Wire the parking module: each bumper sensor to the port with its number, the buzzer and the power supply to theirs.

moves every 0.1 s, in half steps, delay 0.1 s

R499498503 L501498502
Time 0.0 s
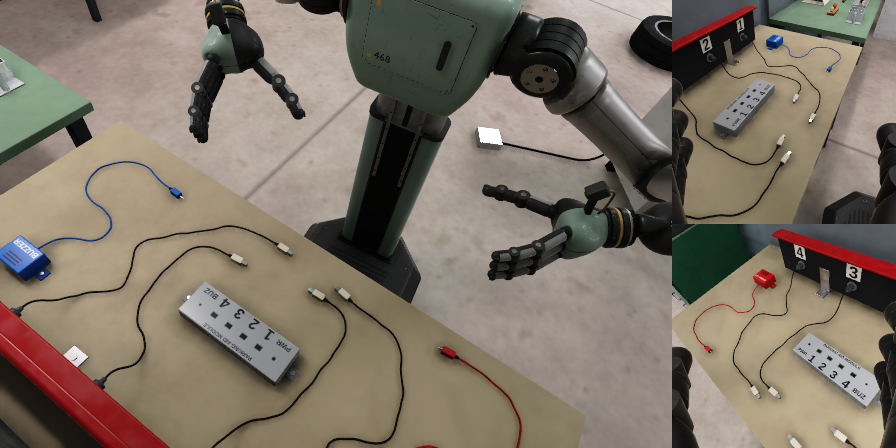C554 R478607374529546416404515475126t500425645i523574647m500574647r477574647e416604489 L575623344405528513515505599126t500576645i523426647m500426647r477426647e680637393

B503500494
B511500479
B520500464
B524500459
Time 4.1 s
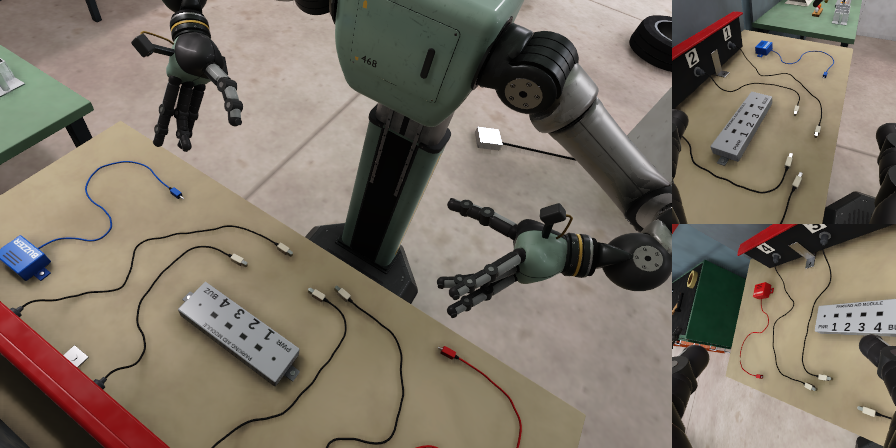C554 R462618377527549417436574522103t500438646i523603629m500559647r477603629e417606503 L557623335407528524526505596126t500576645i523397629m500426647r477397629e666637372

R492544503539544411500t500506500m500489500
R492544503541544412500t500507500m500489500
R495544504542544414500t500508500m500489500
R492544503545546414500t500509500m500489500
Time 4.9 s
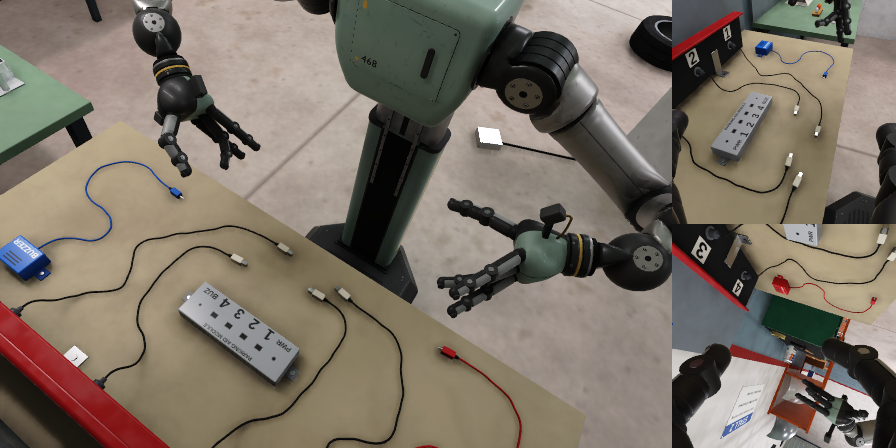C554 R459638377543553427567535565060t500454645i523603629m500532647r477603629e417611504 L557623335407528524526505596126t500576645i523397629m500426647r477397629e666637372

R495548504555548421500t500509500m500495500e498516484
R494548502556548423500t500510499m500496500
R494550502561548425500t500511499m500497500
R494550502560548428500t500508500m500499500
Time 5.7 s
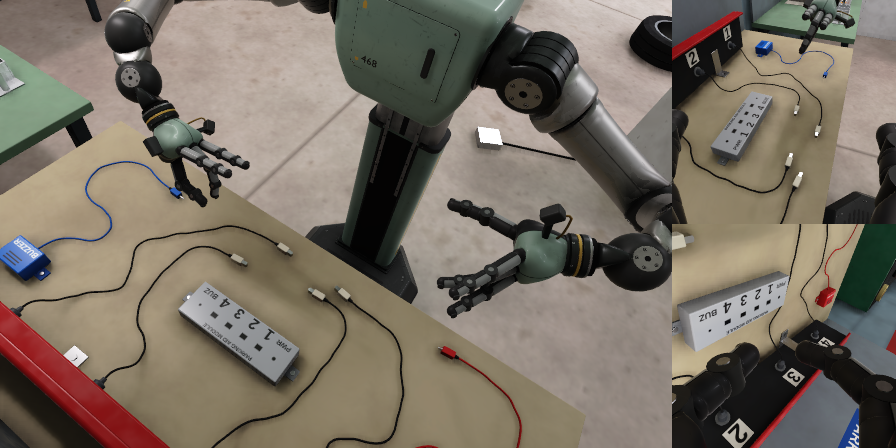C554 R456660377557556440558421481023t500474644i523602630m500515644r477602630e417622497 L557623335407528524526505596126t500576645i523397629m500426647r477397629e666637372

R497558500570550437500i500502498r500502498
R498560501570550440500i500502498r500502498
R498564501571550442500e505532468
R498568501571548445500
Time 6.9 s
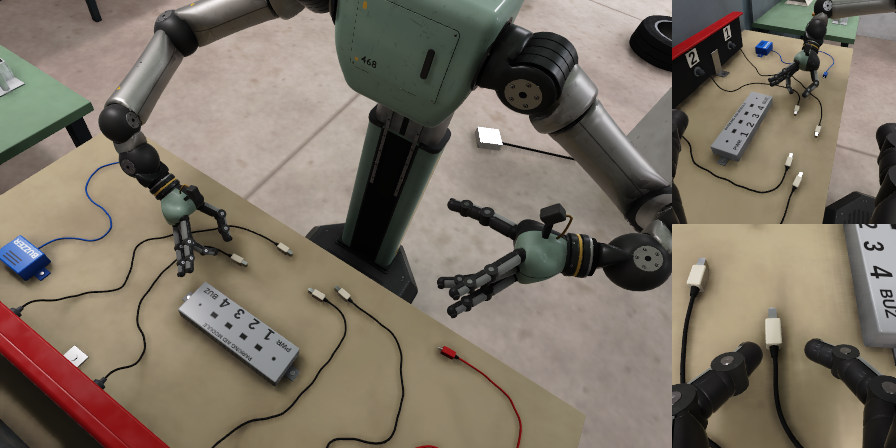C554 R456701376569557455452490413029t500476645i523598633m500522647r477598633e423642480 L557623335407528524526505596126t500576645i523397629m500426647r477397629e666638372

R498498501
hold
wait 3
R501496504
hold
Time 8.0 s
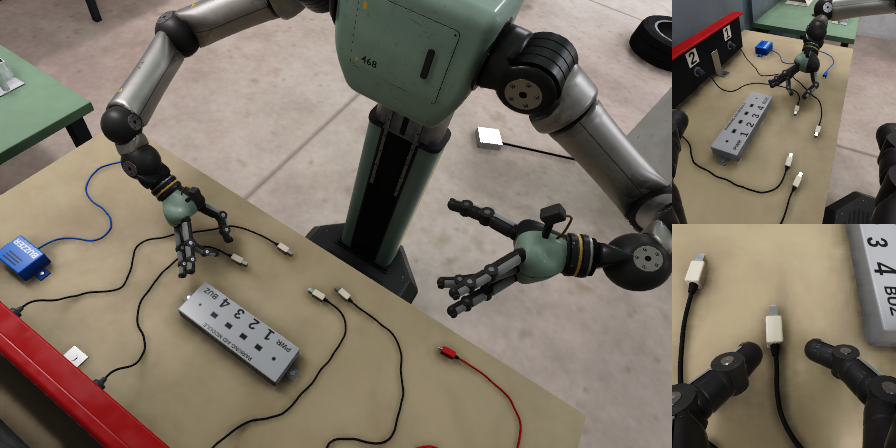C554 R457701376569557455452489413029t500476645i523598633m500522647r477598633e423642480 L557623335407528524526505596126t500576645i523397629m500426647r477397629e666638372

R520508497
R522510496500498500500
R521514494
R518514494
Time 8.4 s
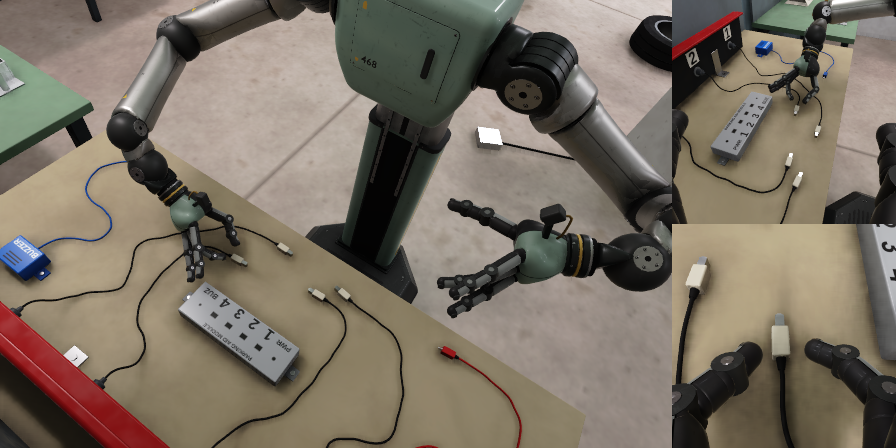C554 R461703375570557457454490412029t500476645i523598633m500522647r477598633e424644478 L557623335407528524526505596126t500576645i523397629m500426647r477397629e666638372

R512514496
R509512498
hold
hold
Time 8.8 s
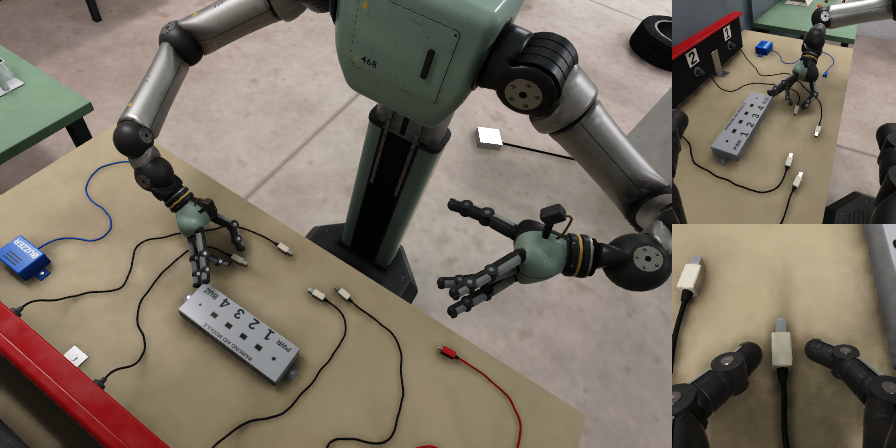C554 R463706374570557457454490412029t500476645i523598633m500522647r477598633e425646477 L557623335407528524526505596126t500576645i523397629m500426647r477397629e666638372

hold
R500502503
R500506503
R501508502
R501508502
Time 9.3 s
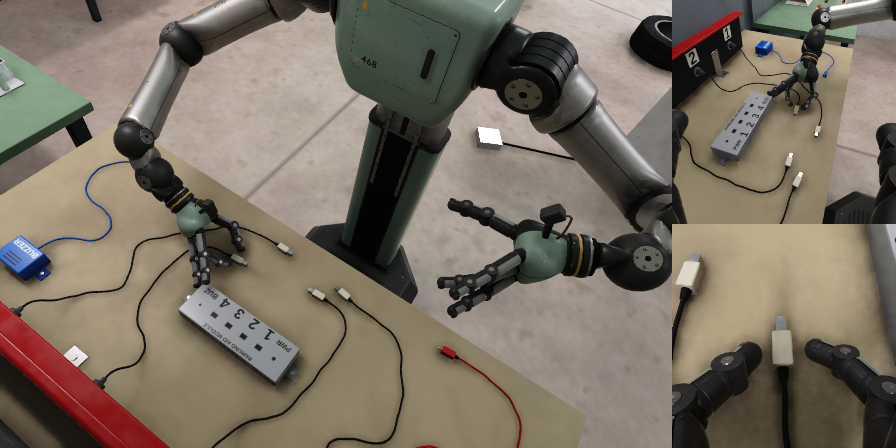C554 R463707374570557457454490412029t500476645i523598633m500522647r477598633e425647477 L557623335407528524526505596126t500576645i523397629m500426647r477397629e666638372

R501510502
R500510503
R500498503
hold
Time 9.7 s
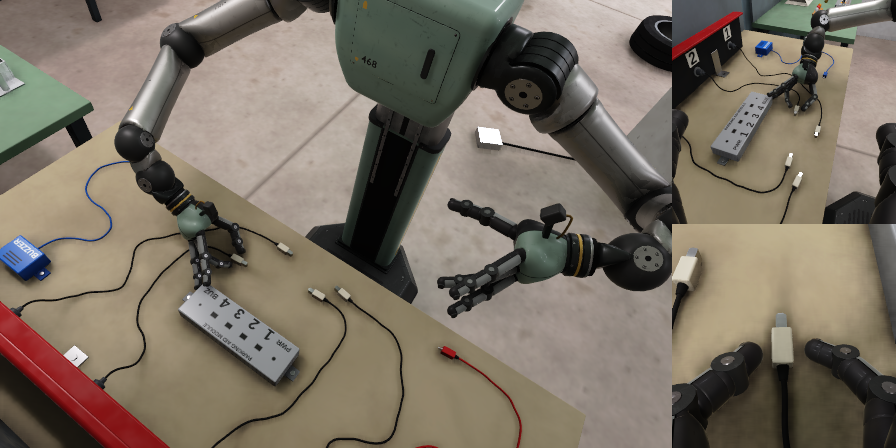C554 R463709374570557456454490412028t500476645i523598633m500522647r477598633e426647476 L557623335407528524526505596126t500576645i523397629m500426647r477397629e666638372

hold
hold
hold
hold
Rt500501500m500499500
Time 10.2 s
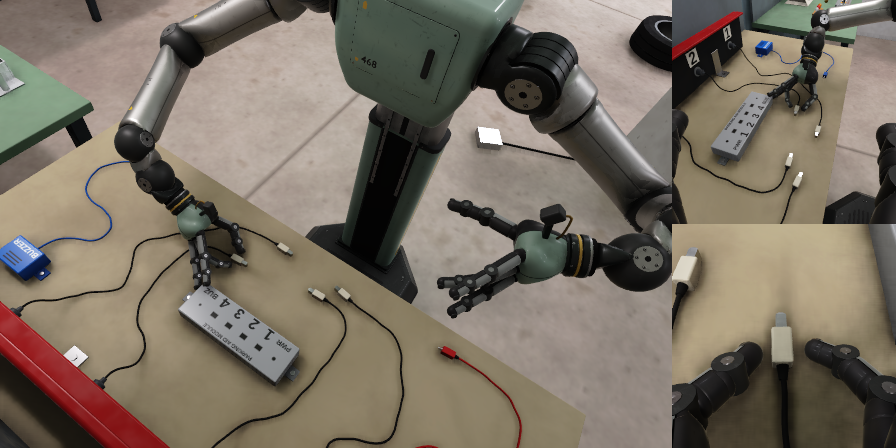C554 R463708374570557457454490412028t500476645i523598633m500522647r477598633e426647476 L557623335407528524526505596126t500576645i523397629m500426647r477397629e666638372

Rt500505500m500496500
Rm500495500
Rt500505500m500495500
Rt500505500m500495500
Rt500505500m500495500
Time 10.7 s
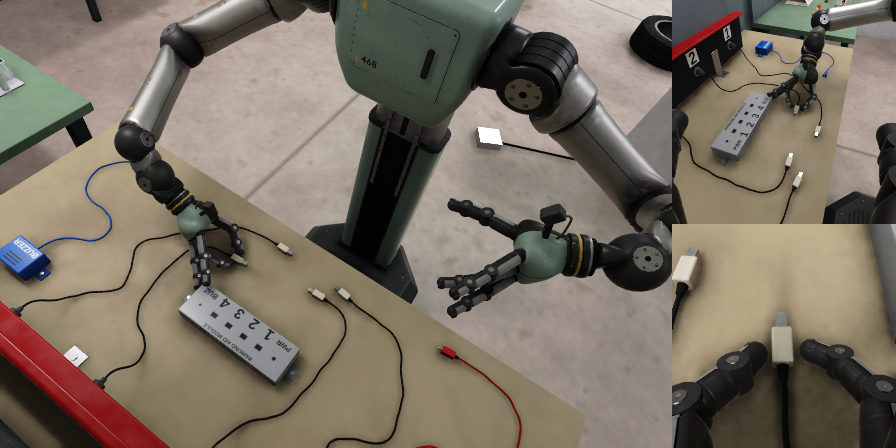C554 R463709374570557457454490412020t500480645i523598633m500518647r477598633e426647476 L557623335407528524526505596126t500576645i523397629m500426647r477397629e666638372

Rt500505500m500495500
Rt500505500m500495500
Rt500512495i500504497m500481491r500504497
Rt500527485i500501499m500460473r500501499
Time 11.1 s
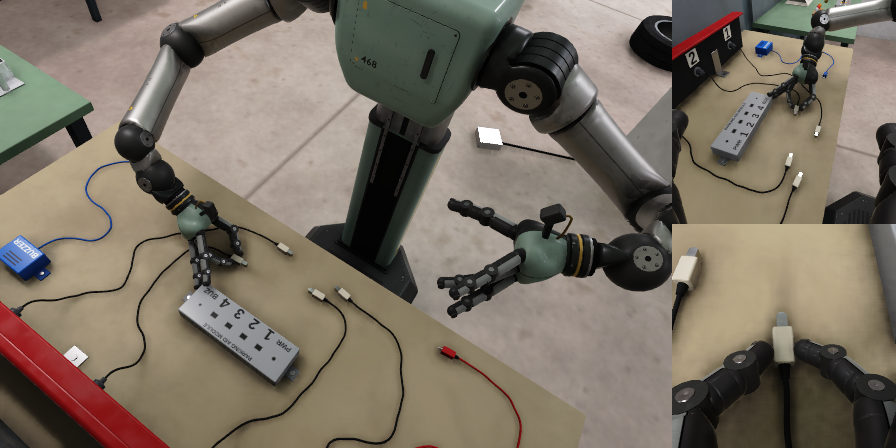C554 R463708374570557457454490412012t500484645i523598633m500514647r477598633e426647476 L557623335407528524526505596126t500576645i523397629m500426647r477397629e666638372

Rt500538472i500497502m500448452r500497502
Rt500538472i500494505m500448452r500494505
Rt500538472i500494505m500447451r500494505
Rt500537474i500493505r500493505
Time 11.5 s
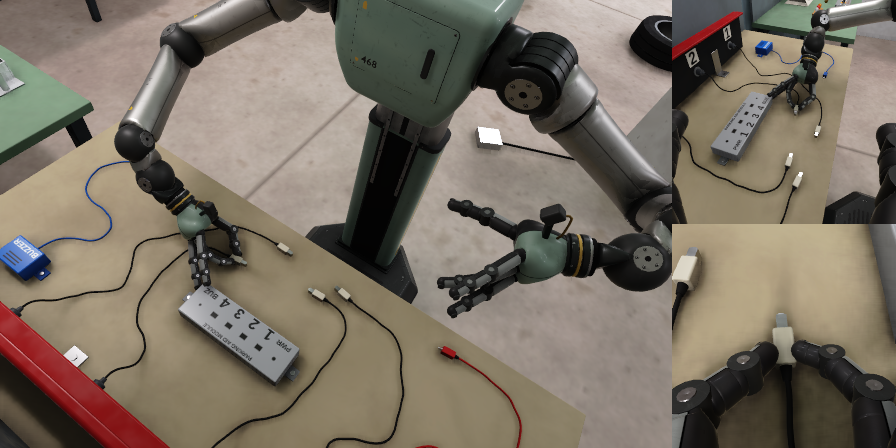C554 R463708374570557457454490412007t500488644i523596634m500513646r477596634e426647476 L557623335407528524526505596126t500576645i523397629m500426647r477397629e666638372

hold
hold
R501486502i500495503r500495503
R500470500
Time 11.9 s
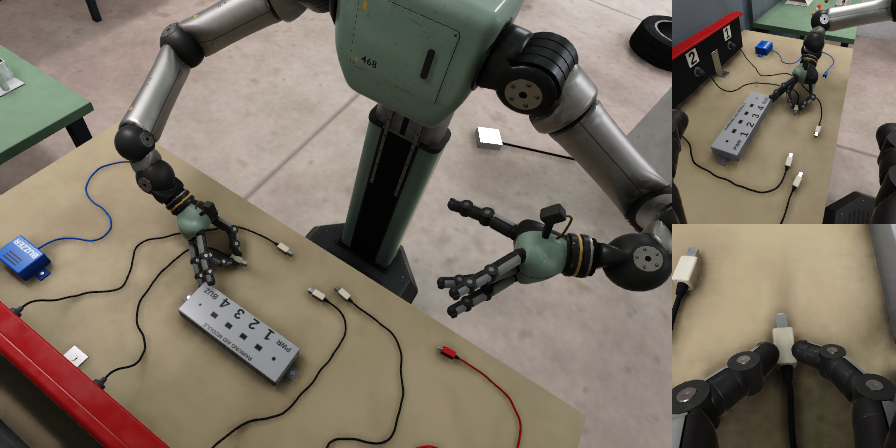C554 R463708374570557457454490412007t500488643i523589639m500513646r477590639e426647476 L557623335407528524526505596126t500576645i523397629m500426647r477397629e666638372

R501452494492492506500i500495503r500495503
R504438489483482514500
R509422475468468525500
R510422467457454536500
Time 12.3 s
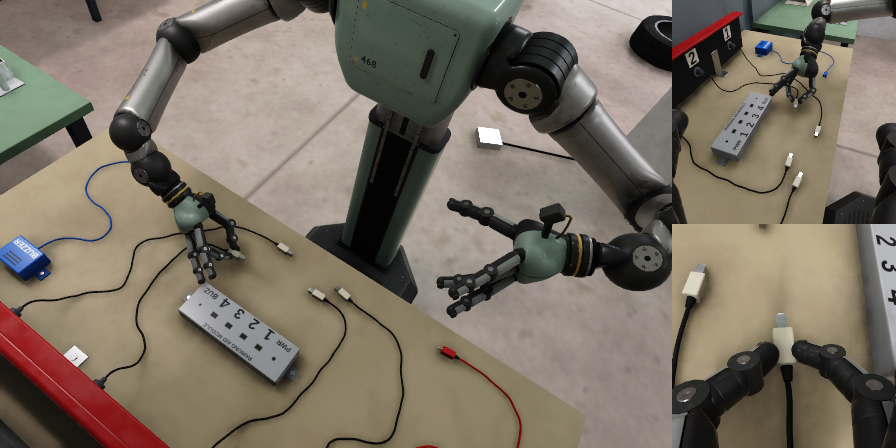C554 R463699372569558457459482410007t500488643i523585642m500513646r477585642e424644476 L556623335407528524526505596126t500576645i523397629m500426647r477397629e666638372

R510424457448442543500i500498501m500447450r500498501
R511434453445436543500
R510444451443434544500
R510454451443434544500
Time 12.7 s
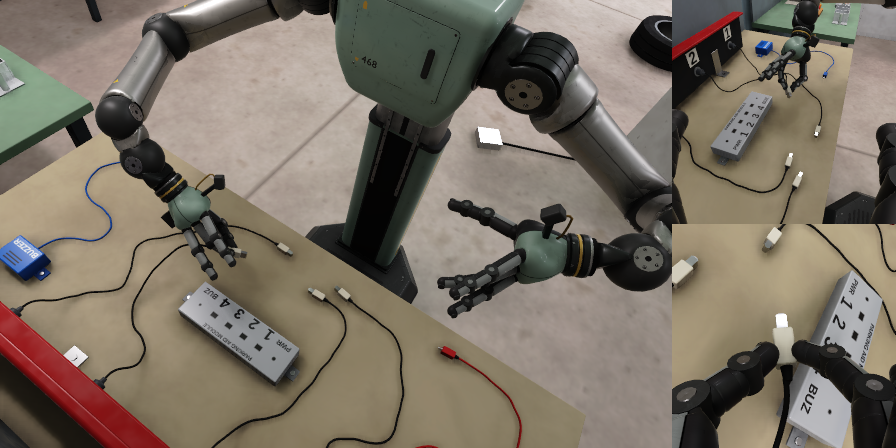C554 R465684364568563462506444417007t500488643i523583643m500513646r477583643e421636465 L557623335407528524526505596126t500576645i523397629m500426647r477397629e666638372

R512460450442430543500i500499500r500498501
R513466449444428542500e501440426
R514472446445428540500i500498501e505432428
R512478447445426540500i500497501
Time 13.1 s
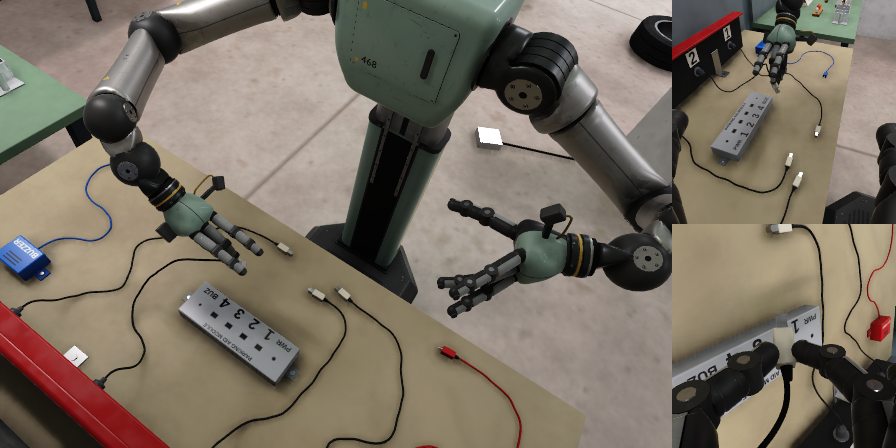C554 R468676352564570468559428464007t500488643i523581644m500513646r477582644e420626450 L557623335407528524526505596126t500576645i523397629m500426647r477397629e666638372

R514484446446424537500
R512492447446424537500
R513500445447422536500
R512510447449422535500
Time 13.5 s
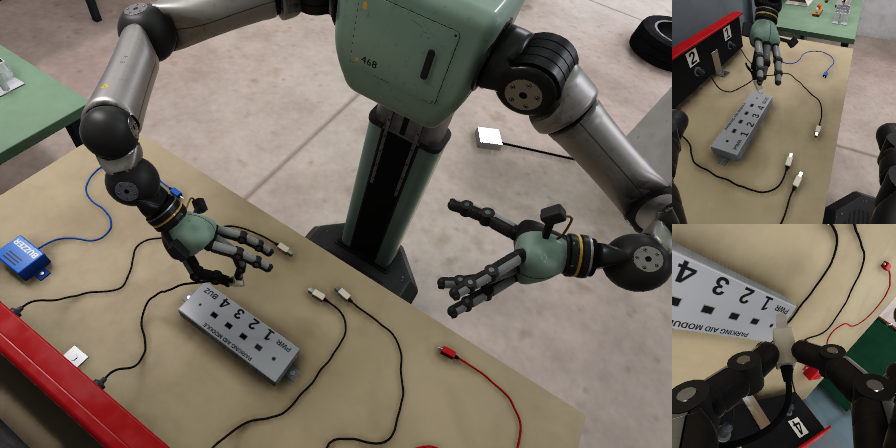C554 R471673340560575473579448531007t500488643i523578645m500513646r477581644e425615434 L557623335407528524526505596126t500576645i523397629m500426647r477397629e666638372

R512522450452424533500
R510534454458430528500t500537473i500499500m500447451r500499500
R510546464472450519500
R506554475485478510500
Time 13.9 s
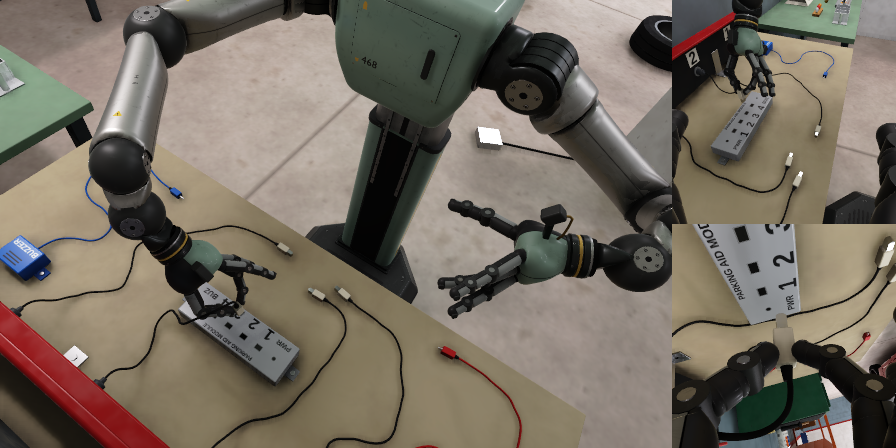C554 R473678329555581479554485583007t500488643i523578645m500513646r477581644e434607419 L557623335407528524526505596126t500576645i523397629m500426647r477397629e666638372

R501552489492492503500r500498501
R499538498
R500522503
hold
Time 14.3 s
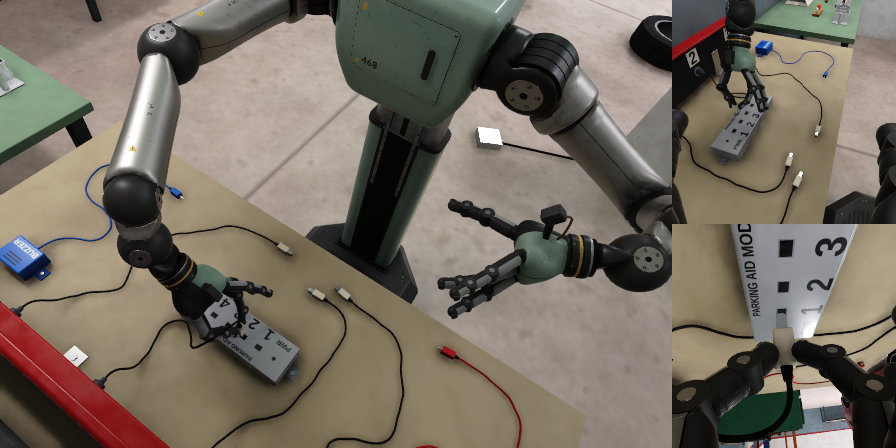C554 R474689325554581479545493589007t500488643i523577645m500513646r477579645e440611414 L557623335407528524526505596126t500576645i523397629m500426647r477397629e666638372

hold
hold
hold
hold
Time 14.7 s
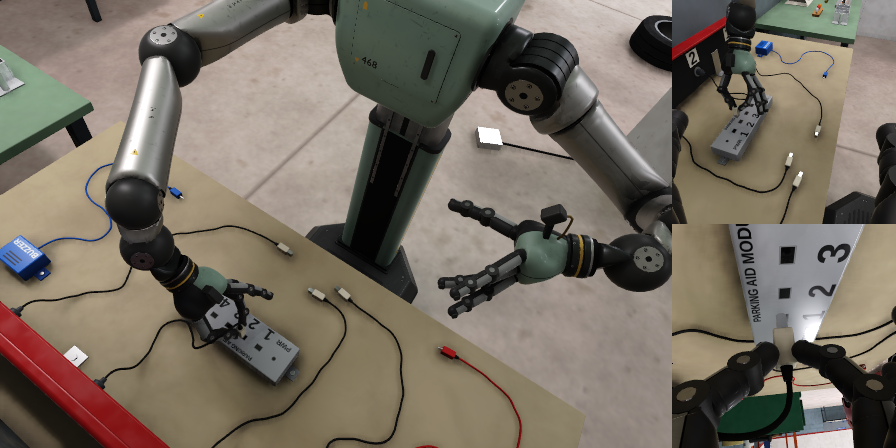C554 R474690325554581479545493589007t500488643i523577645m500513646r477578645e440611414 L557623335407528524526505596126t500576645i523397629m500426647r477397629e666638372

hold
R501498504
hold
R499498506
hold
R501498504
hold
R501500504
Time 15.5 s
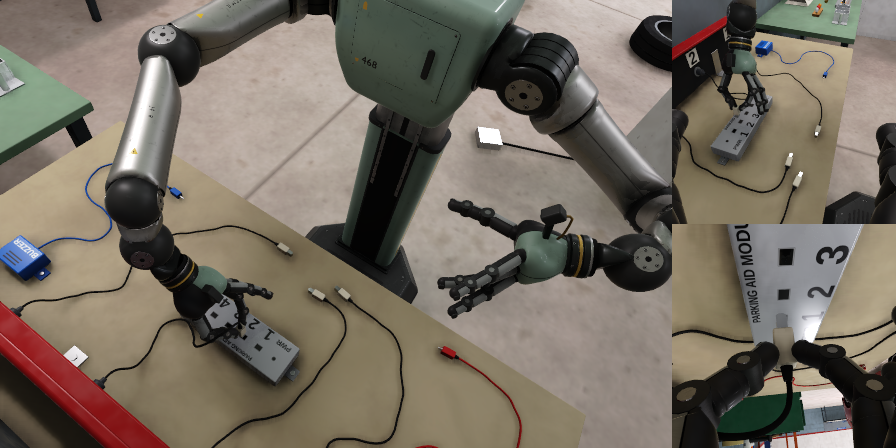C554 R474690325554581479545493589007t500488643i523577645m500513646r477578645e440611414 L557623335407528524526505596126t500576645i523397629m500426647r477397629e666638372

R502504509
R503510513497502500500
R500514510
R499514506
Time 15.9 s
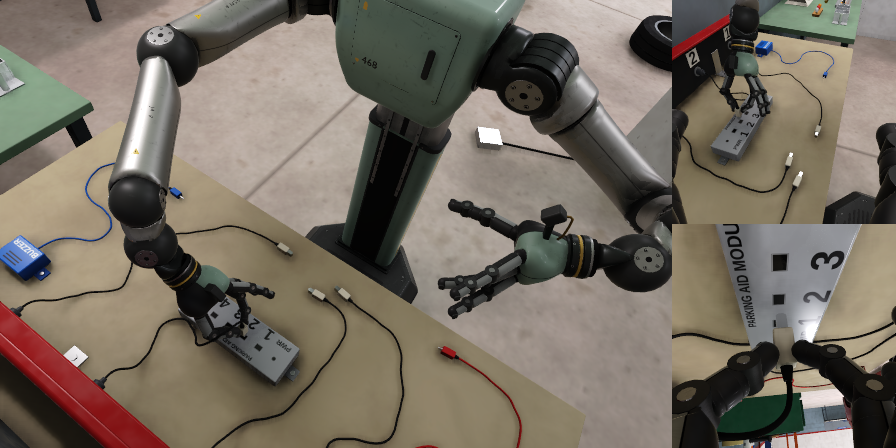C554 R474692326554581477546494589007t500488643i523577645m500513646r477578645e438613416 L557623335407528524526505596126t500576645i523397629m500426647r477397629e666638372

R500514503
R500516503
R500514503
R501512504
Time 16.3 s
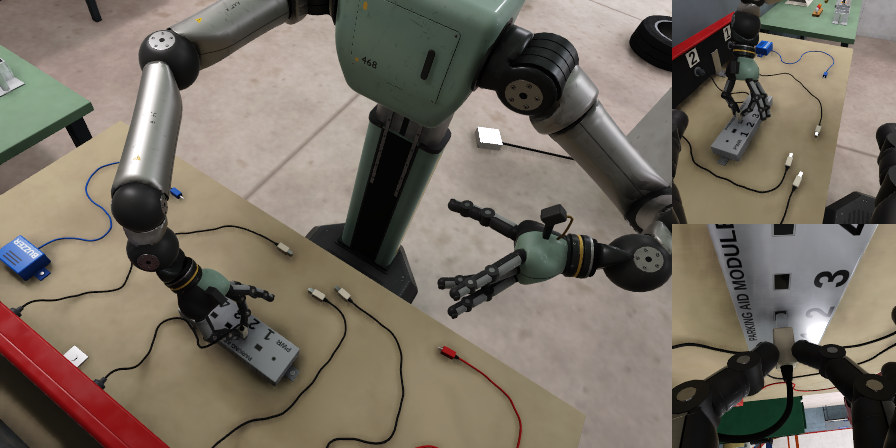C554 R474695326554581477546494589007t500488643i523577645m500513646r477578645e439615416 L557623335407528524526505596126t500576645i523397629m500426647r477397629e666638372

R500510503
R500512503
hold
hold
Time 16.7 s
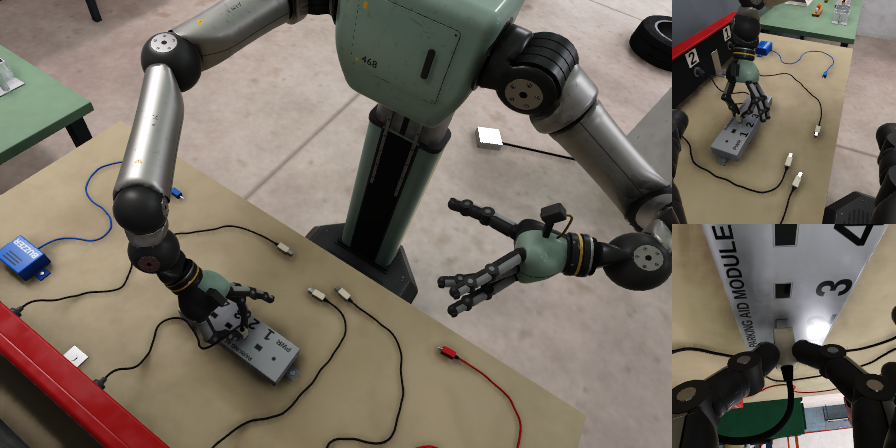C554 R474697326554581477546494589007t500488643i523577645m500513646r477578645e439616415 L557623336407528524526505596126t500576645i523397629m500426647r477397629e666638372

hold
hold
R501508504
R501512504
R502516503
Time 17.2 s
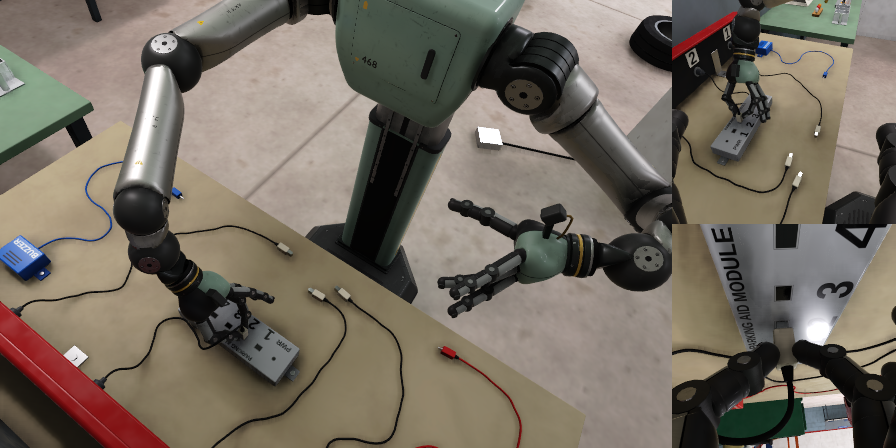C554 R474697326554581477546494589007t500488643i523577645m500513646r477578645e439616415 L557623335407528524526505596126t500576645i523397629m500426647r477397629e666638372

R502520503
R502524503
R502526503
R502526503
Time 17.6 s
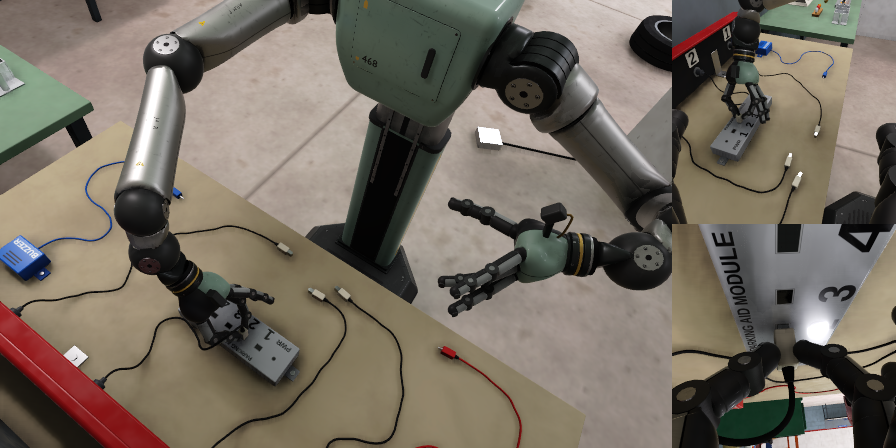C554 R474698326554581477546495589007t500489643i523577645m500513646r477578645e440617415 L557623336407528524526505596126t500576645i523397629m500426647r477397629e666638372

R502522503
hold
hold
hold
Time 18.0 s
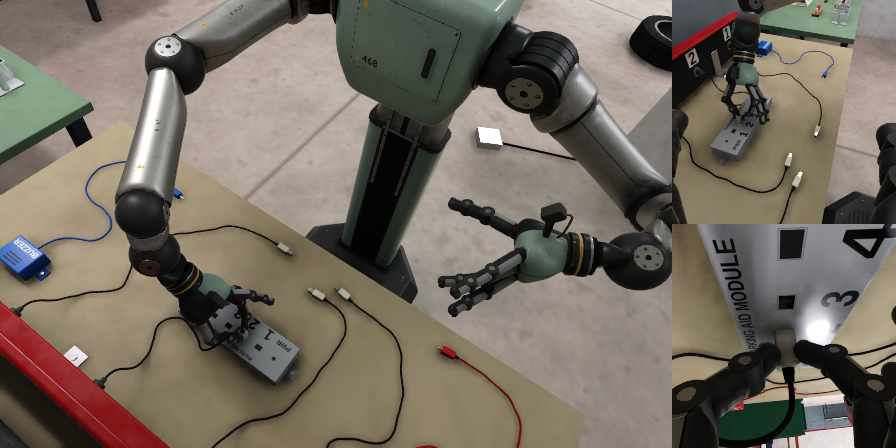C554 R474699326555581477546494589007t500489642i523577645m500514646r477578645e441617415 L557623336407528524526505596126t500576645i523397629m500426647r477397629e666638372

R504516505
R502510506
R502504506
R502500506501500502500
R501498504
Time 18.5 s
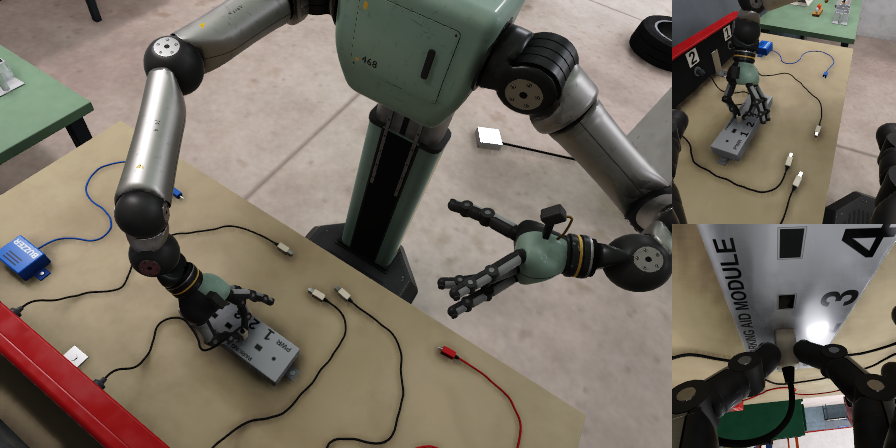C554 R474699326554581477546494589007t500489642i523577645m500514646r477578645e440617415 L557623335407528524526505596126t500576645i523397629m500426647r477397629e666638372

R501496504
hold
R501496504
hold
hold
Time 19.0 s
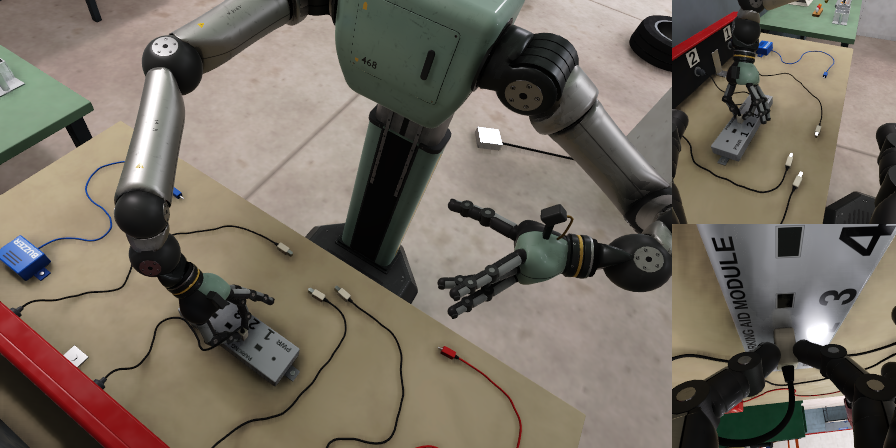C554 R474698326554581478546494589007t500489643i523577645m500513646r477578645e440616415 L557623335407528524526505596126t500576645i523397629m500426647r477397629e666638372

Rt500532478i500503499m500449457r500502499
R501496504499500498500t500517491i500510495m500468480r500511494
Rt500496500i500518490m500497497r500516491
R500496503499500498500t500488502i500517489m500509500r500520486
R500498503499500498500t500487502i500513491m500511501r500515489
